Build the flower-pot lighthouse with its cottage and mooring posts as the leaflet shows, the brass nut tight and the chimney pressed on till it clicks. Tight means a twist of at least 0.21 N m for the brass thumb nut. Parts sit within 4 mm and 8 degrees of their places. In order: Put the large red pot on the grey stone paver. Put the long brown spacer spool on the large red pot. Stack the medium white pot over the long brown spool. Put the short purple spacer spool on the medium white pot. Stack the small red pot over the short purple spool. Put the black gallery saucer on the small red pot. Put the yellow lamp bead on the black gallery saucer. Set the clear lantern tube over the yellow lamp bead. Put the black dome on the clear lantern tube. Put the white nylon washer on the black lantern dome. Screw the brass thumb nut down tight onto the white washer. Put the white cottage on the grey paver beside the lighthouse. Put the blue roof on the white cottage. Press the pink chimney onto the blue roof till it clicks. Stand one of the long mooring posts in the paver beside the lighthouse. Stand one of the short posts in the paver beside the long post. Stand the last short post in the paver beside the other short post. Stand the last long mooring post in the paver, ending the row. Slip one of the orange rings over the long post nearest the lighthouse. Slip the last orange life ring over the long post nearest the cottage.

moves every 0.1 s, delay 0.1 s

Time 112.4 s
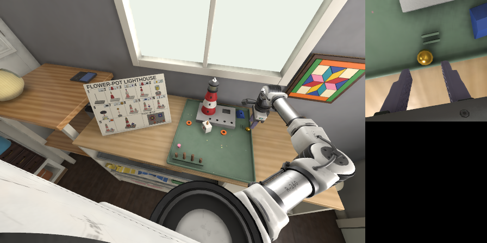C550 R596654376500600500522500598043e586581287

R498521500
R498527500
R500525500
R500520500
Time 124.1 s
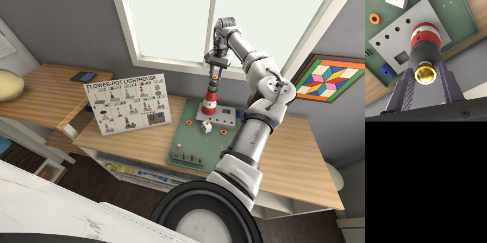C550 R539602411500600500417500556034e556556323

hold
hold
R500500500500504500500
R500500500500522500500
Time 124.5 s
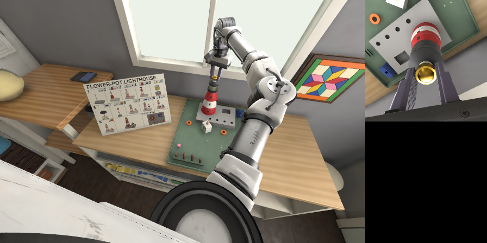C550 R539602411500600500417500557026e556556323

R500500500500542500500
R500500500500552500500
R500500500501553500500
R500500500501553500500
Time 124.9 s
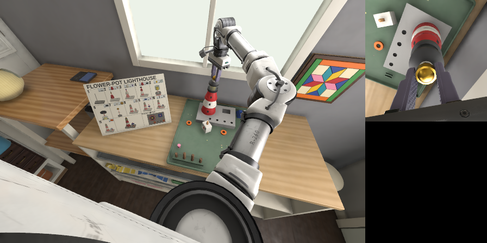C550 R539602411500600500465500594026e556556323

R500500501500554500500
R500500501500554500500e499502500
R500500501501553500500
R500500501501553500500
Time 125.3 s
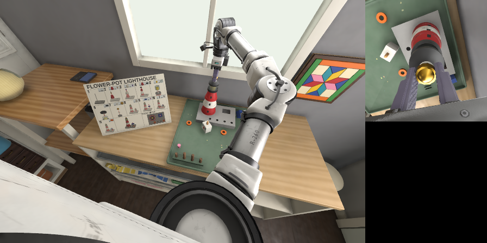C550 R539602411500600500542500591025e556556323

R500500501501554500500
R500500501501554500500
R500500501501554500500
R500500501501553500500
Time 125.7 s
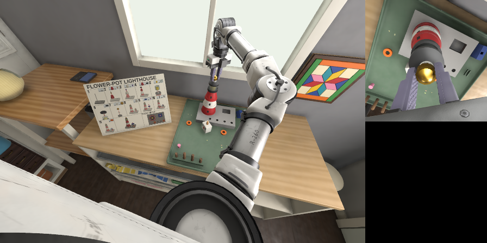C550 R539603411500600499594501533025e556555323

R500500501501553499500
R500500501501554499500
R500500501501554499500
R500500501501553499500
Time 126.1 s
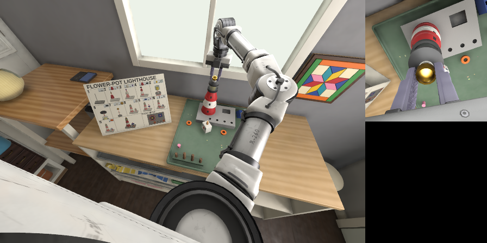C550 R539603411500600499590500455025e555554323

R500500501501553500500
R500500501501554500500
R500500501501554499500
R500500501501553500500
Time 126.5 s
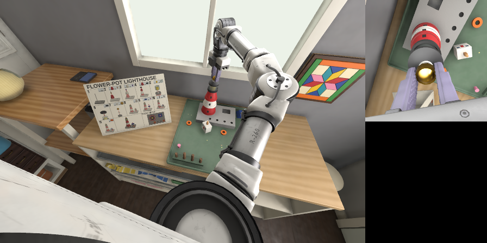C550 R539603411500600499531500405025e555553323

R500500501501553500500
R500500501501554500500
R500500501501554500500
R500500501501553500500
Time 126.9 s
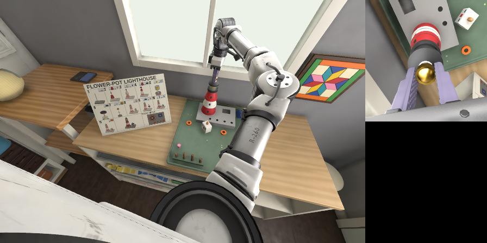C550 R539603411500600499453499411025e555552322

R500500501501550500500
R500500501501532499500
hold
hold
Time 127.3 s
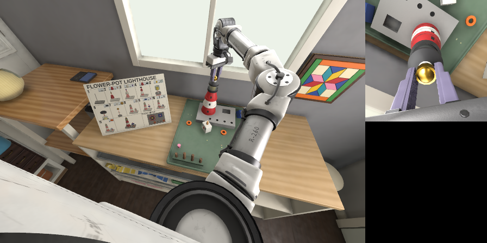C550 R539603411500600499413500451025e555550322

hold
R500500501500500500510
R500500501500500500509
hold
hold
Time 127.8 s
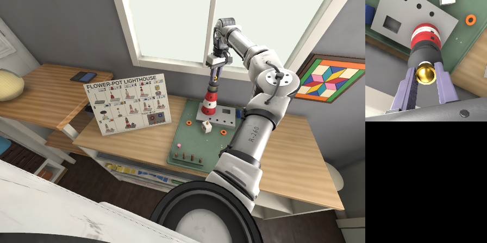C550 R539603411500600499412499452025e555550322

hold
hold
R500500499500488500500
R500500499500467500500
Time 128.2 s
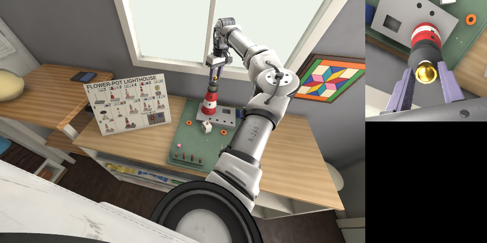C550 R539603411500600500413500450034e555550322

R500500500500452500500
R501500500500448500500
R501500500500447500500
R500500500500447500500
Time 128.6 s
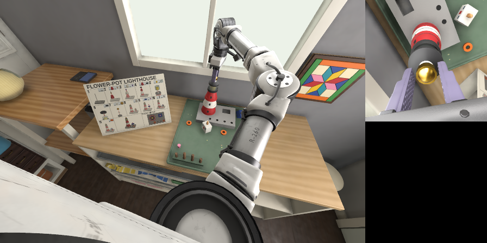C550 R539603411500600500465500406034e555551322

R500500500500447500500
R500500500500448499500
R500500500500448499500
R500500500499447500500
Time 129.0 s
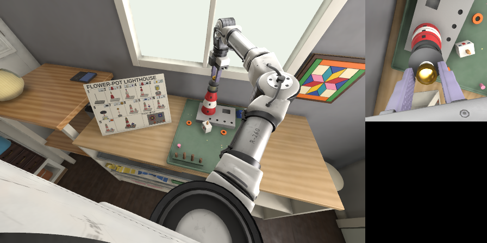C550 R539603411500600500541500409034e556552322

R500500500499447500500
R500500500500447500500
R500500500500447500500
R500500500500448500500
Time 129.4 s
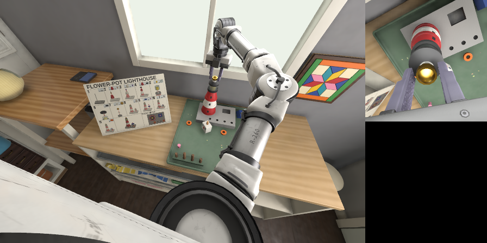C550 R539603411500600500594500465034e556553323

R500500500500448500500
R500500500500447500500
R500500500499447500500
R500501500499447500500
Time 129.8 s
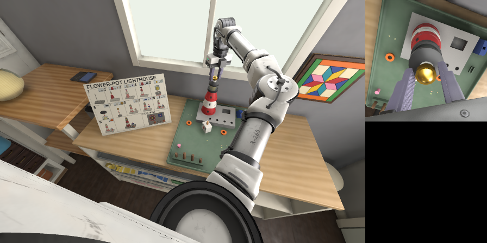C550 R539602411500600500591500542034e556554322

R500501500500447500500
R500500500500447500500
R500499500500448500500
R500500500499448500500
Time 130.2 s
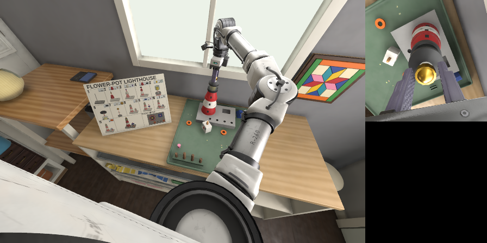C550 R539603411500600500535500594034e556555323

R500500500499447500500
R500500500500447500500
R500500500500447500500
R500500500500447500500
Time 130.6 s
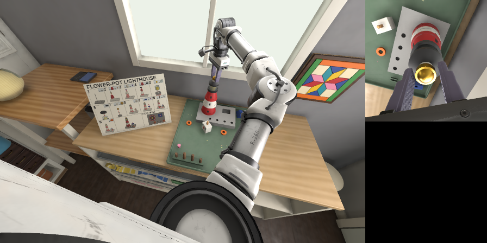C550 R539603411500600500458500591034e556556323

R500500500500448500500
R500500500500448500500
R500500500499459500500
R500500500499479500500
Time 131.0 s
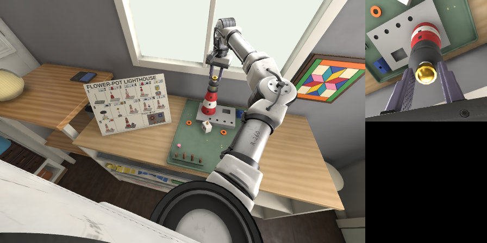C550 R539603411500600500407500537034e556556323

hold
hold
R500500500500501500466
hold
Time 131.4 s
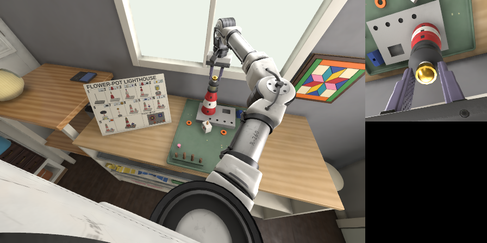C550 R539603411500600500404500527034e556556323

hold
hold
hold
hold
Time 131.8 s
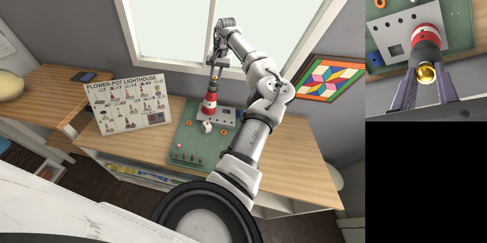C550 R539603411500600500404500527025e556556323

R500500500500512500500
R500500500501532500500
R500500500501547500500e501501501
R500500500500552500500
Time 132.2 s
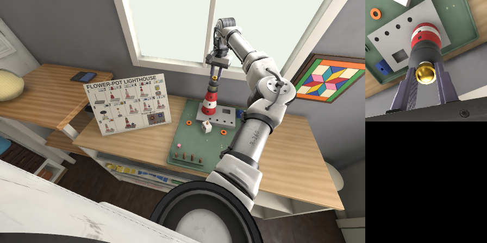C550 R539603411500600500417500555025e556556323

R500500500500553500500
R500500500501553500500
R500500500501553500500
R500500500500553500500
